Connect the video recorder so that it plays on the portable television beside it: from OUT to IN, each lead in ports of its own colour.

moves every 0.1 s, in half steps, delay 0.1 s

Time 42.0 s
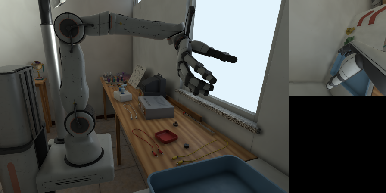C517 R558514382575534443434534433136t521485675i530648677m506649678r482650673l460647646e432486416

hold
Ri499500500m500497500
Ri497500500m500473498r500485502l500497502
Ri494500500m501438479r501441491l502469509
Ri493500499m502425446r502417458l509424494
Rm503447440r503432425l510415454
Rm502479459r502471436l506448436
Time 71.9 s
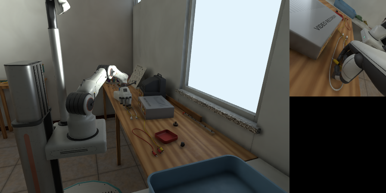C517 R466636615508600501513500401010t524544654i525589657m508561605r486557594l469556584e431548548

R508504502500522500500
R504504498
R500502498500502500500
R500502498
hold
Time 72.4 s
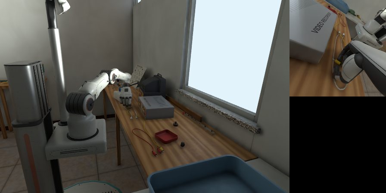C517 R467637615508600500502500400010t524544654i525589656m508561605r486557594l469556584e434555549

hold
Rt500504500i500496500
Rt500505500i500495500
hold
R500500496t500503500i500495500
hold
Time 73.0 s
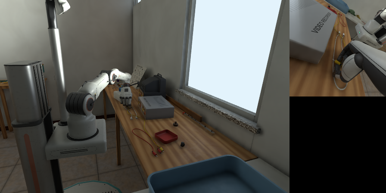C517 R467637615508600500502500400003t524549654i525585656m508561605r486557594l469556584e434555549

Rt500502500i500495500
Rt500503500i500495500
Rt500503500
Rt501502498i501497498m500500499r500500499l501500500
Rt502508495i502492495m500500496r500500496l501500497
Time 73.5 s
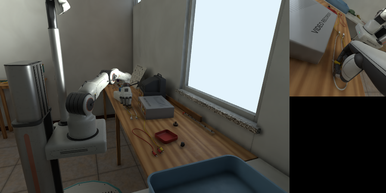C517 R467637615508600500503500400000t524551655i526581657m509561605r486557594l470556584e434554549

Rt502514493i503486492m500500495
Rm500500495r500500496l501501496
Rt502515494i502486493m500500495r500500496l501501496
Rm500500496r500500496
R498500498m500500496r500501496l500501497
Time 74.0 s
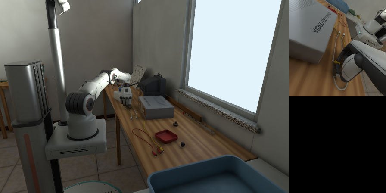C517 R467637615508600500503500400000t524552654i526579656m509562597r486557587l470557578e434555549

R498502498m500500496r500501496l500501497
Rm500500496r500501496l500501497
Rm500500496r500501496l500501497
hold
Rm500502498r499502498l500501498
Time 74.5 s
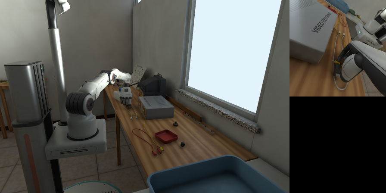C517 R467637615509600500503500400000t524553654i526579656m509562591r486558581l469559573e434555549

hold
hold
R498482496502498498500m500501499r500502499
R498468496504496496500
R498464496506492492500
R498472494506488488500
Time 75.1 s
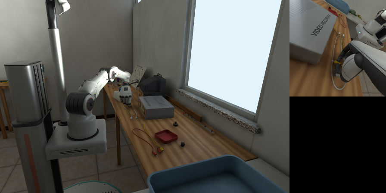C517 R467632616512599503506502400000t524553654i526579656m509564589r486561580l469559572e432547547

R496476494508486486500
R496478494512486484500
R496478492514488486500
R496478492516492488500
R498478494518494490500
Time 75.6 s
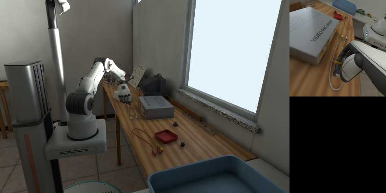C517 R467627615524596516518512402000t524553654i526579656m509564589r486561580l469559572e426529540

R500480494520494492500
R500480492524496494500
R500482492524498496500
R500494494522500498500
R500510494518502500500
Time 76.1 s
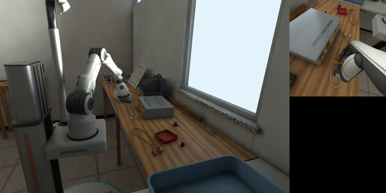C517 R468623615529589536522530407000t524553654i526579656m509564589r486561580l469559572e424515530

R500522496510502500500
R500522496
R498516498
R500508498
hold
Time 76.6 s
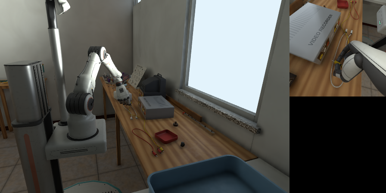C517 R468628615529587540521534409000t524553654i526579656m509564589r486561580l469559572e424514529

hold
hold
R508496500498498510500
R520494502496496518500
R532494504494494526500
R534496504494494530500
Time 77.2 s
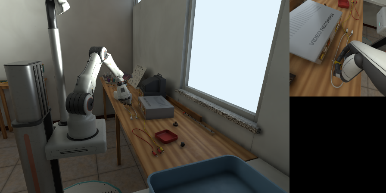C517 R470628616521590538520534408000t524553654i526579656m509564589r486561580l469559572e428516530

R534496506494496528500
R532496506496496524500
R526498506
R522498504500498504500
R514498500
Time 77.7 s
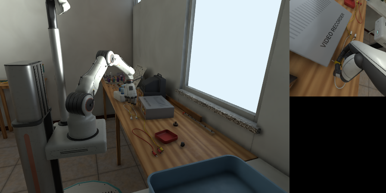C517 R477628617501594535516534407000t524553654i526579656m509564589r486561580l469559572e437521532

R510498500
R504498500
R504498500
R504498500
R506498500
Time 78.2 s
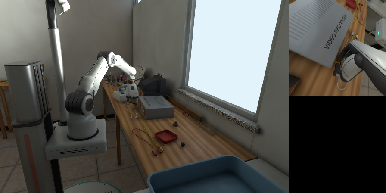C517 R479628618501594535517534407000t524553654i526579656m509564589r486561580l469559572e437522533

hold
hold
hold
R502498498
R500498498
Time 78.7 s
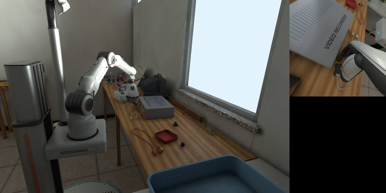C517 R479628618501594535517534407000t523553654i526579656m509564589r486561580l469559572e437522533

R500496498
R500494498
hold
R500494498
R500494498
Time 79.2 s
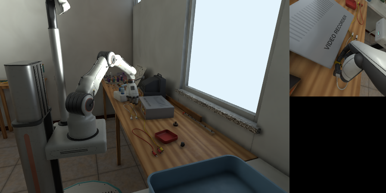C517 R480627617501594535517534407000t524553654i526579656m509564589r486561580l469559572e437522532

R500494498
R500494498t504514493
R502494500
R502496500
R500500498
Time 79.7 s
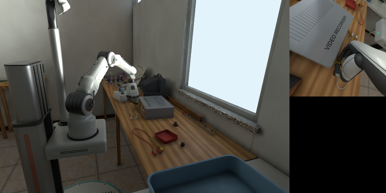C517 R480626618501594535517534407000t525553654i526579656m509564589r486561580l469559572e437522532

hold
hold
R500498498
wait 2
R504498498
R506498498
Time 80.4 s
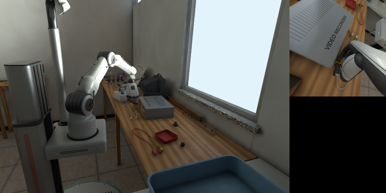C517 R480626618501594535517534408000t525553654i526579656m509564589r486561580l469559572e438522533

hold
R504498500
hold
hold
hold
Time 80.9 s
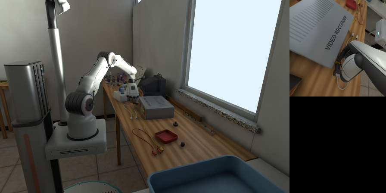C517 R480627618501594535517534407000t524553654i526579656m509564589r486561580l469559572e438522533

R502498498
R502500498
hold
R502502496
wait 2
R500498498
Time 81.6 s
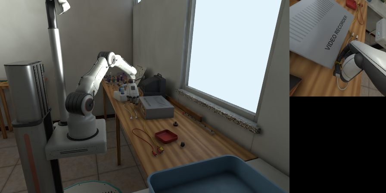C517 R481627618501594535517534408000t524553653i526579656m509564589r486561580l469559572e438522533

hold
R502498498500502500500t504517492i503484490
R504500500502506496500t505521489i505480487
R508500500502510494500t505522489i505479487
R510498500502510494500t505523489i505478487
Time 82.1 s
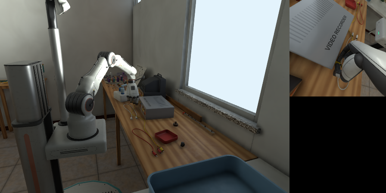C517 R481627618504593535515535407000t524553653i526579656m509564589r486561580l469559572e437522533

R512498500502512494500
R512498500502512494500
R514498502502512492500
R516498502502512492500
R516498502502510494500
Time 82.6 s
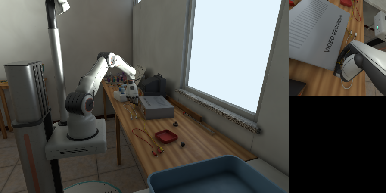C517 R483627619513592536506535407000t523554654i526579656m509564589r486561580l469559572e437524534

R514496500502506496500
hold
hold
R510498500500494498500t508520489i504479487
R508498500500490496500t508516492i504483490
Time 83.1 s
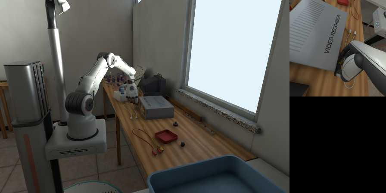C517 R484627619517592536504535407000t522554654i526579656m509564589r486561580l469559572e437523534

R504496498498488494500t507513494i502486492
R502496498498488494500t506511496i502488494
R500498498498486496500t506509496i502489494
R498498496498488496500t505508497i502490495
Ri502491495
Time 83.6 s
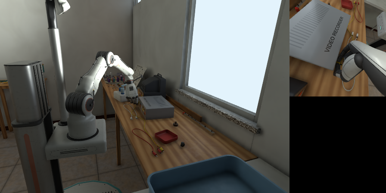C517 R483627618517592536516533407000t524553654i526579657m509564589r486561580l469559572e435521533

R500498498500496498500t504508497
R500498498500498500500t503507497i501492496
hold
Rt502505498i501494497
Rt501502499i501498499
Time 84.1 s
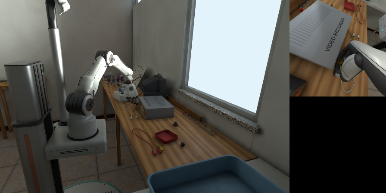C517 R483627618517592536518533407000t525552654i526580657m509564589r486561580l469559572e434521533

R498498498t500499500i500501500
R496498498t500499500i500501500
R494496496t500498500i500501500
R490480492t500498500i500502500
R488458486502498500500t500494500i499506499m500499503r500499502l500499502
R490430482504494498500i499507499m500499508r500500505l500500504
R496414478502490498500m500499508r500498505l500499505
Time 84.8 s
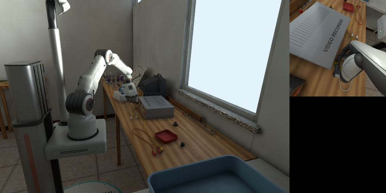C517 R481621617516591537519534408006t525547654i525586656m509563591r486560581l469559574e432515528

R510420470496482500500m500500509r500495506l501497508
R527440462486476502500m500499508r500497506
R541460453480474504500m500498506r500498505l501499503
R545470449478476506500m500500503l501500502
R547478447478478506500m500500502r500500503l501500502
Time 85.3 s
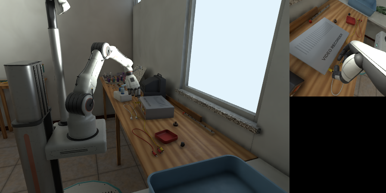C517 R486605607508595531537527411009t525544655i525589656m509561604r486556590l469556582e433508520

R547482447478478506500
R547486447476480508500m500500501r500501502
R547488447476482510500l500500501
R547488447478482510500
R547488445480482510500r500500501
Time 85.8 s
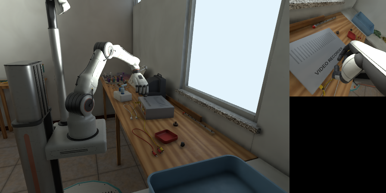C517 R498601592495599512552513416009t525544655i525589656m509561605r486557593l470556584e439508518

R547484445480484512500
R545484447480484512500
R543484451482486512500
R537482457486488510500
R528484468490492508500
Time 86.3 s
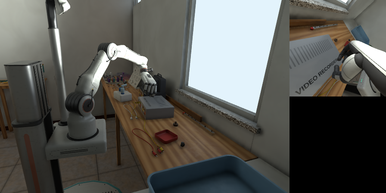C517 R510597577482598493563506423009t525544655i525589656m509561605r486557594l470556585e445509516

R518488476492494506500
R508494486
R502498494
hold
hold
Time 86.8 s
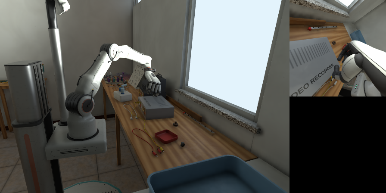C517 R514595573479597488566505425009t525545655i525589656m509561605r486557594l470556585e447510516

hold
B499505500
B498514500
B496524500
B494534500
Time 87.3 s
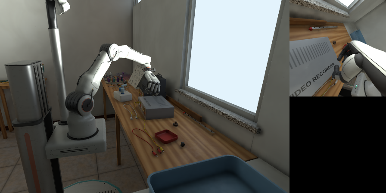C517 R512595578479597489566505425009t525545655i525589656m509561605r486557594l470556585e445510521

B493542500
B492550500
B491555501
B490560501
B489564500
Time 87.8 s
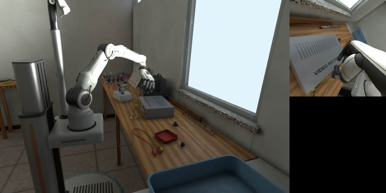C517 R500595604479597488566505425009t525545655i525589656m509561605r486557594l470556585e434510547

B489566500
B488568501
B488567501
B489564500
B490560500
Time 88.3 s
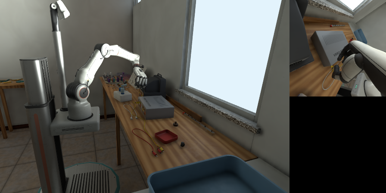C517 R486595638479597488566505425009t525545655i525589656m509561605r486557594l470556585e419510581

B491555500
B492549501
B493541500
B495531500
B496523500
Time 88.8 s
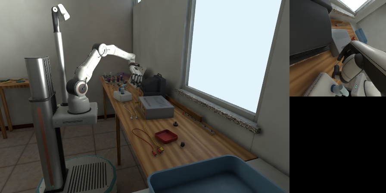C517 R476595661480597488566505425009t525545655i525589656m509561605r486557594l470556585e409510603

B498514500
hold
hold
hold
hold
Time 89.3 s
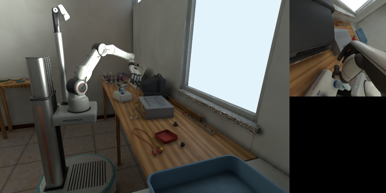C517 R475595664479597488566505425009t525545655i525589656m509561605r486557594l470556585e408510607

hold
R500512498494500502500
R502528498488500504500
R502548500480500506500
R502558500476500506500
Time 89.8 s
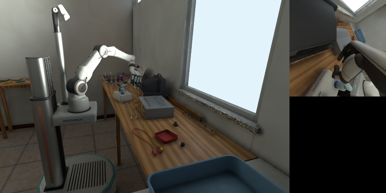C517 R475601664477595480566501425009t525545655i525589656m509561605r486557594l470556585e411516612

R502566500476500506500
R500568500480498506500
R498566498488498504500
R498560496
R496554494
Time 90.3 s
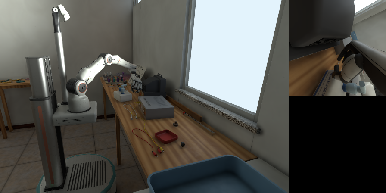C517 R475619663472590466567492426009t525545655i525589656m509561605r486557594l470556585e416531622

R496544494
R496530496
R498520498
R498508498
R500502498
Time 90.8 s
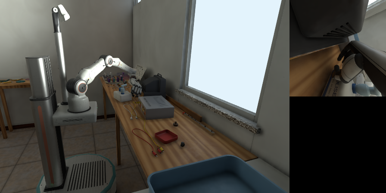C517 R474627663473590466567492426009t525545655i525589656m509561605r486557594l470556585e416534623

hold
hold
R498498498
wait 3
R496498496
R492498494
R490496492
